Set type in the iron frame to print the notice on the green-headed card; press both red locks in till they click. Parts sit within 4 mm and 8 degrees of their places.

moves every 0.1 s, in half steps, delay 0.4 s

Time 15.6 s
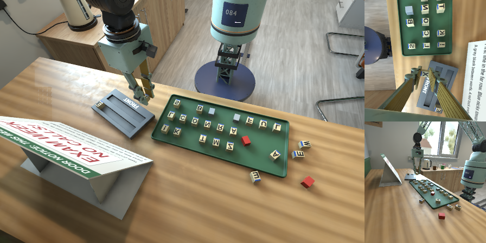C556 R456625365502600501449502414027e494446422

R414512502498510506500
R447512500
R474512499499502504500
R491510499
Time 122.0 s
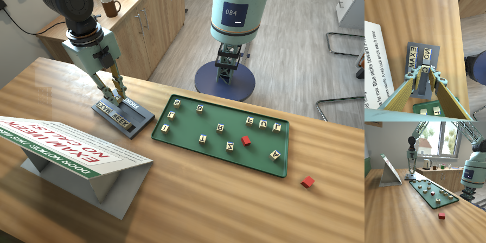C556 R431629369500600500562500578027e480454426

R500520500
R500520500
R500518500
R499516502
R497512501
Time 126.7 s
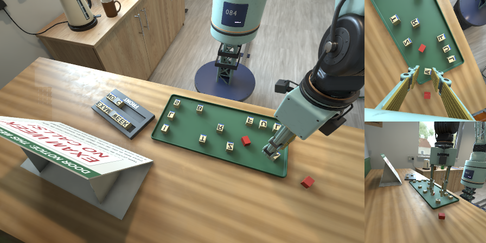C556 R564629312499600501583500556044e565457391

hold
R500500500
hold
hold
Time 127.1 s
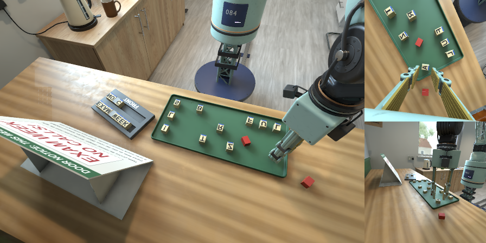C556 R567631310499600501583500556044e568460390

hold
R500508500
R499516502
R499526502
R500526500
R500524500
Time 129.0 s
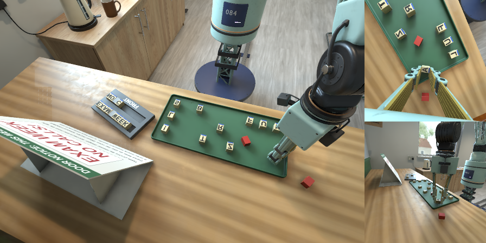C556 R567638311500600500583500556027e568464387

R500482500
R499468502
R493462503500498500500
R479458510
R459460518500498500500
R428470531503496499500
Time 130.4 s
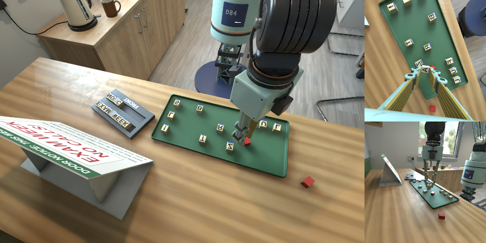C556 R536625323501600499578500562027e550450397

R380500551503492502500
R380500551502492504500
R379500553502492504500
R379500553501492503500
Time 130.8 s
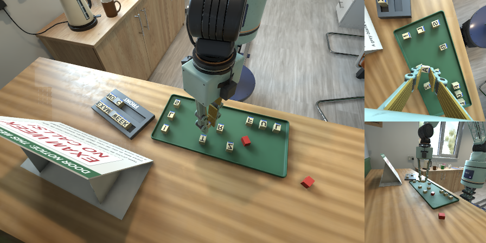C556 R509625334501600499575500567027e532447403

R377500552501492503500
R379502553501494503500
R379502553502494504500
R378506550502492504500
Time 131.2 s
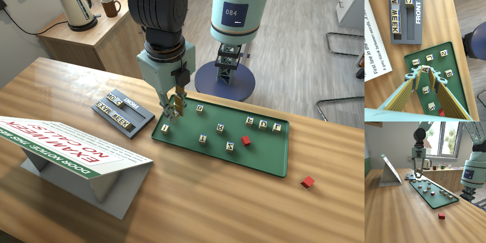C556 R483625345501600500570499571027e515447410

R382508548501492503500
R397510544501494503500
R419510534501496503500
R449510521501496506500
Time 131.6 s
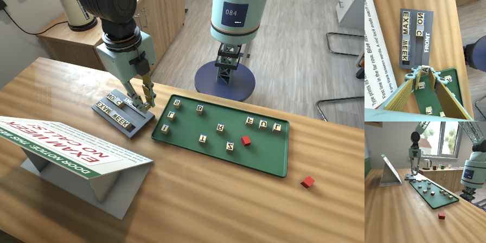C556 R457625356501600500566499575027e498448418

R475512512
R493510503
R499508497
R502506497
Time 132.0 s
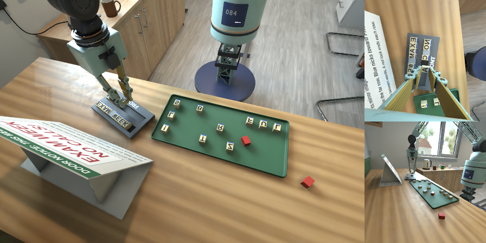C556 R436627365502600500563499578027e484453424

hold
hold
hold
R500506500
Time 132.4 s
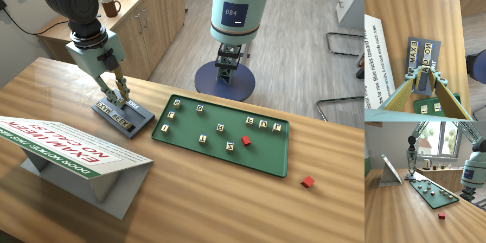C556 R434629366500600500562500578027e482454424

R500512500
R500518500500502500500
R500520500
R500520500
R502518501
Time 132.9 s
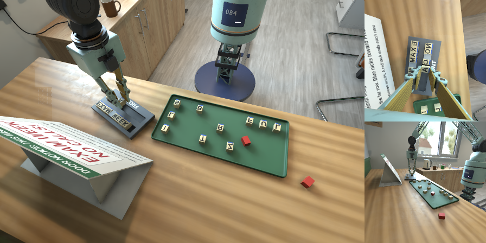C556 R435630365500600500562500578027e482455424

R500514500
R499512502
R495508504
R495502504
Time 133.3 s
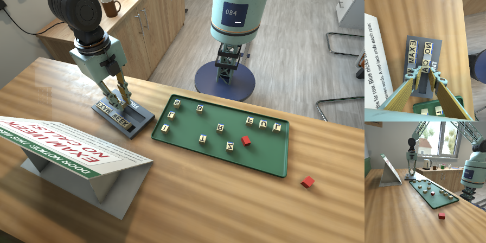C556 R434634365500600500563500578027e481458422

hold
hold
R499500502500500500511
hold
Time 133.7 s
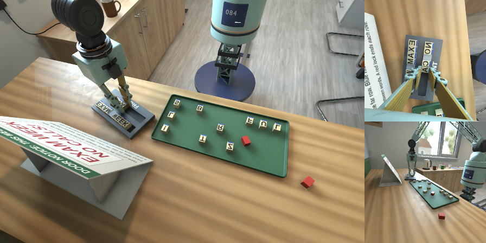C556 R434637366500600500563500578027e480459422

hold
hold
hold
R501492498
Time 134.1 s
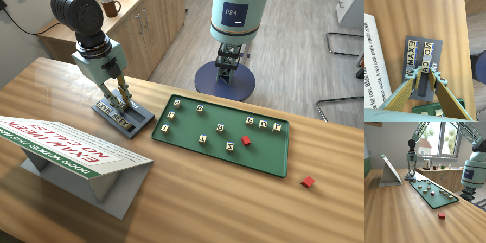C556 R434637366500600500563500578027e480459422

R503484499
R508472498500498500500
R518468495500496500500
R545466487500492500500
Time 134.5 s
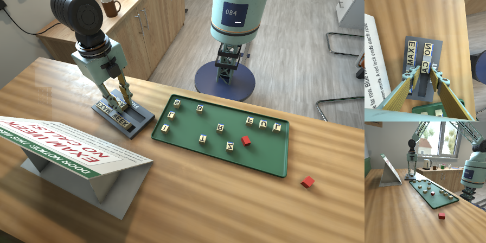C556 R434637366500600500563500578038e480459422

R572470479500486500506
R600482474501480498500
R618492469501476498500
R626500468501474498500
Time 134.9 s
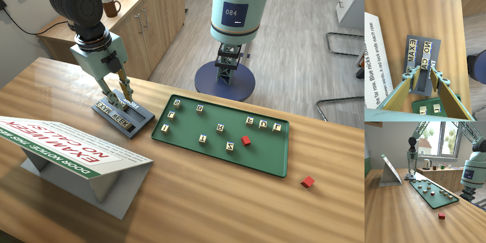C556 R437631366500600500561500579038e483455423

R625504467501476498500
R607510471501480498500
R586512477501482498500
R555512487501488496500
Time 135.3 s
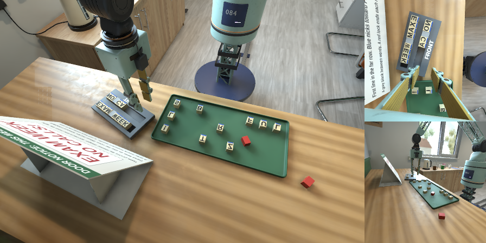C556 R459627360499600499548501588044e495448420

R527512492
R508510498
R501510498499500497500
hold
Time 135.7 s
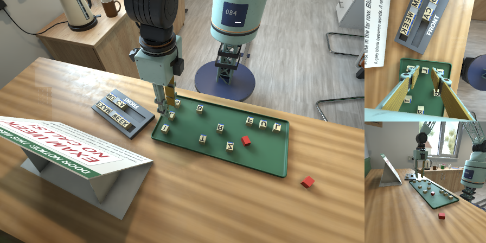C556 R481629355498600500534500594044e510446413

R497504501
hold
hold
hold
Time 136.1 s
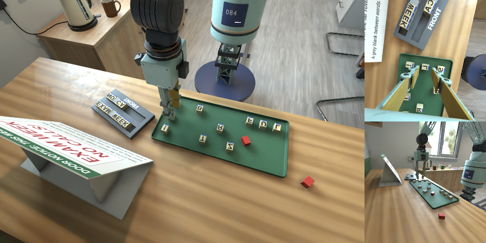C556 R483631354500600500534500594044e511447411

R500508500
R500516500
R500524500
R502526501
R502522501
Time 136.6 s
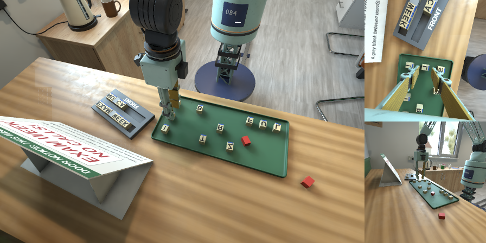C556 R483632354500600500534500594044e511448411

R500514500
R500506500
hold
R500500500
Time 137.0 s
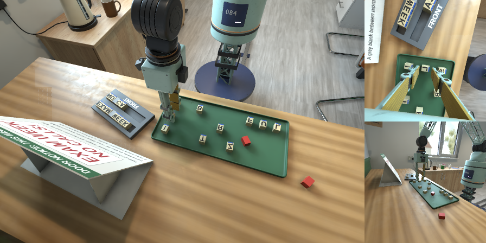C556 R483636354500600500534500594044e510451409

R500500500500500500473
R500500500
hold
hold
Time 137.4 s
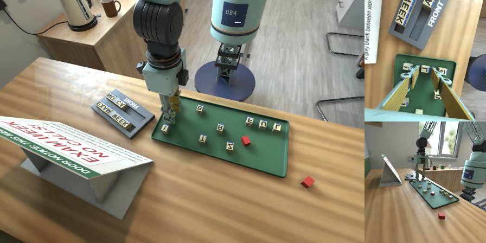C556 R483638354500600500534500594044e510452408

hold
hold
hold
hold
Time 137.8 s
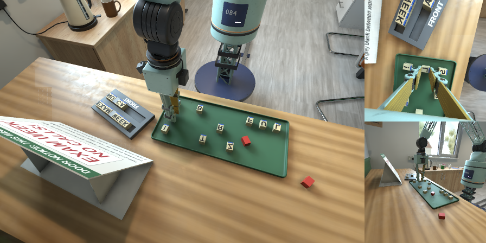C556 R483638354500600500534500594027e510452408

R500492500
R500482500
R497468501
R494460501500502500500
R477456506500506500500
R453460509501510498500
R419470515501516498500
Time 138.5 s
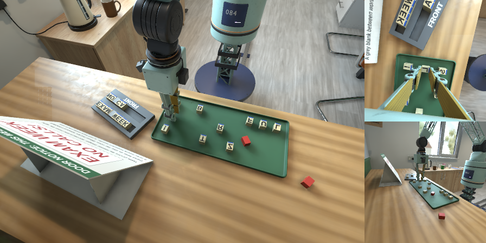C556 R483636354500600500534500594027e510451409

R394484520501522498500
R377498525500526500500
R374504525499528502500
R388508522499524504500
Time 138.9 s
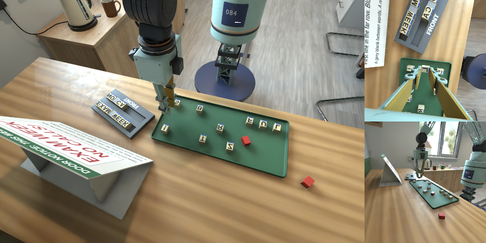C556 R478627355500600500538501593027e509445414

R410512518499520504500
R442514511501514506500
R469512506
R492510502
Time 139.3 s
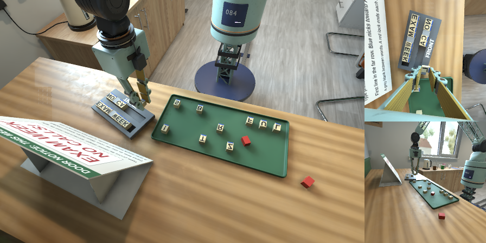C556 R453625360502600500554499584027e493449420

R499510502
R503508499499500502500
R501504498
hold
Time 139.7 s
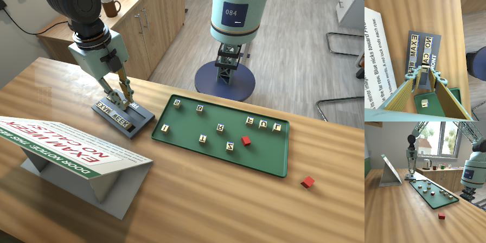C556 R439628362501600500563499578027e485454423

hold
hold
R500506500
R501512498
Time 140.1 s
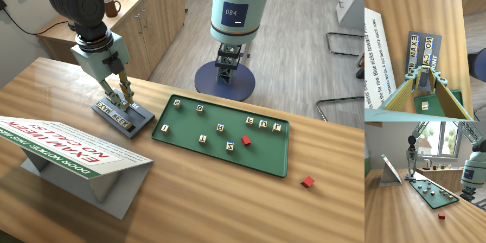C556 R438629362500600500563500578027e485454422

R501520498
R500522500
R500520500
R500518500
R499514502
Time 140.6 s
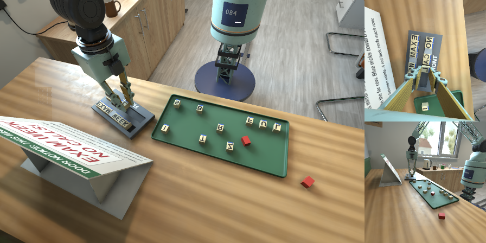C556 R439631362500600500563500578027e485455422

R499512502
R496506502
R495502504
hold
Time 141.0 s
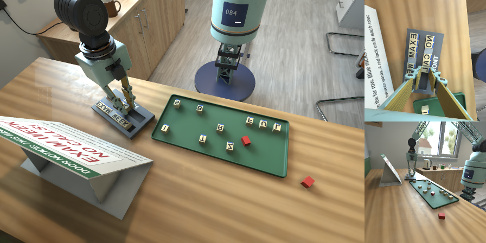C556 R439635362500600500563500578027e484458420

hold
hold
R499502502500500500511
hold
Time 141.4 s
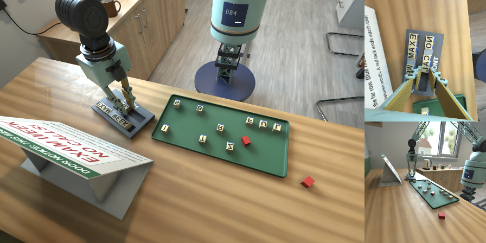C556 R438637363500600500563500578027e483459420

hold
R500500500
hold
hold
R500496500
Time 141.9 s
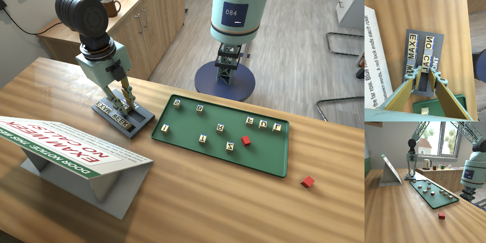C556 R438637363500600500563500578032e483459420

R501488498
R506480499
R511472498
R528468495
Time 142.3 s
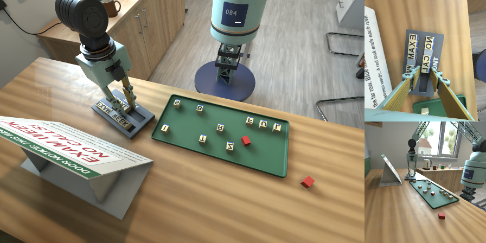C556 R438637363500600500563500578038e483459420

R551466489500496500500
R580474482500494500506
R604486479503494499500
R618494476503494499500
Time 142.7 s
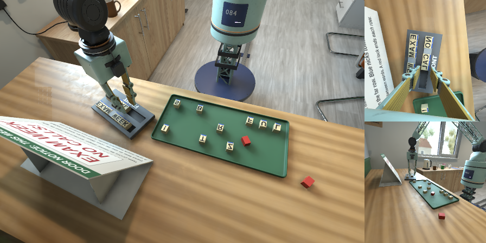C556 R439632363500600500563501578038e484456421

R623498475501494498500
R623500475501492498500
R625500474501492496500
R625500477501492496500
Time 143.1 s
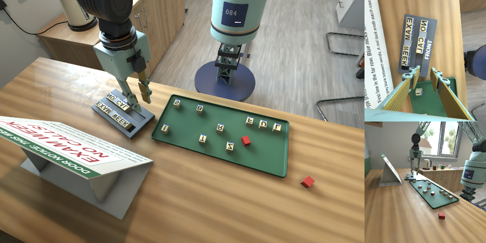C556 R458627359499600500560501580038e495449419

R623500475501494496500
R625500474499494497500
R623500475499492497500
R623500475501492496500
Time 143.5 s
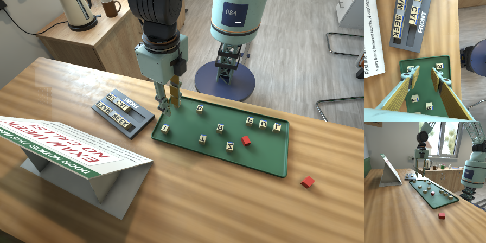C556 R485627354499600500555501583044e512444413

R623500475501494496500
R623502475501494496500
R625500477499492497500
R625502474499492497500
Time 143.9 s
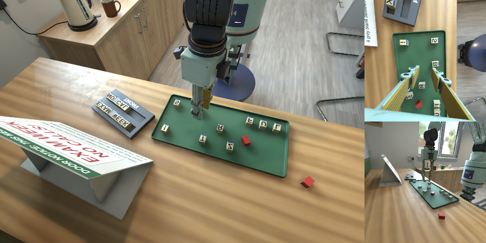C556 R512627349498600500551501586044e529442408

R623502475501492496500
R621504476501492496500
R621508476499494497500
R610510478499494497500
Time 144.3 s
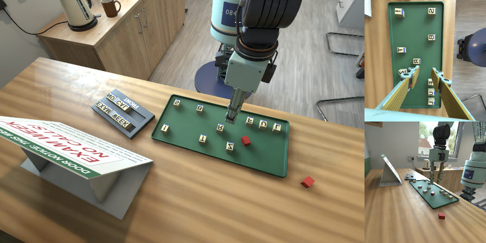C556 R539627344498600500546501589044e547441404

R588510481
R560510487499496494500
R532510493
R511510498
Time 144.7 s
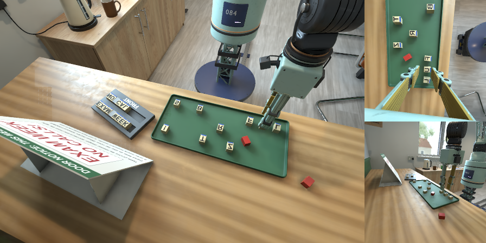C556 R565628339498600500542500591044e565443401

R501508498
R498506499
hold
R500502500
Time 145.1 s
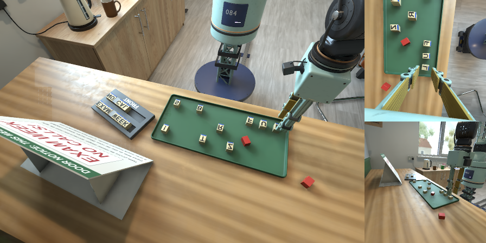C556 R577630337499600500539500592044e575445399

hold
hold
hold
R500506500
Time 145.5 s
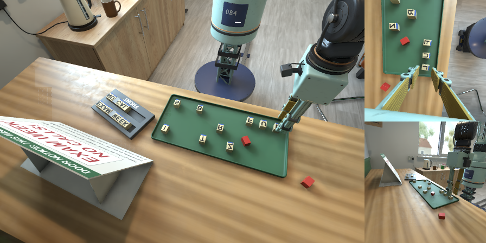C556 R577631337500600500539500592044e574446399

R500516500
R500524500
R501526498
R500522500
R500516500
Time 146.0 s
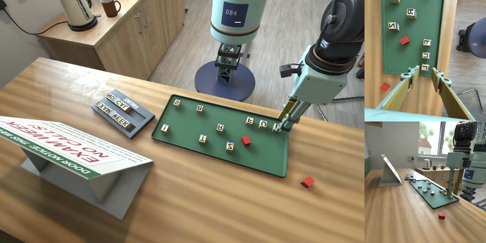C556 R577633337500600500539500592044e574447398

hold
hold
R500498500499500502473
R500500500
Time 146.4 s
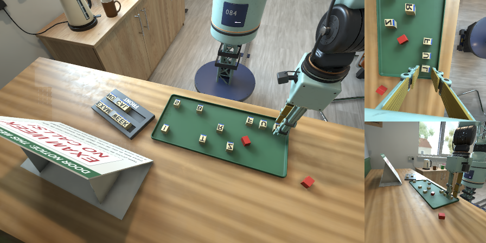C556 R577638337500600500539499592044e574450396

R500500500500500500500
hold
R500500500
hold
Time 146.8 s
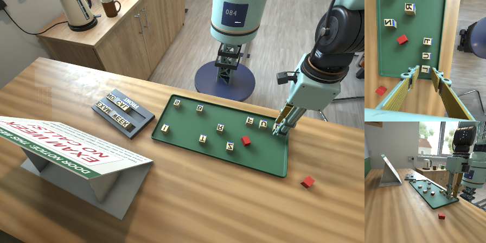C556 R577638337500600500539500592044e574451396

hold
hold
R500492500
R500482500
R500470500
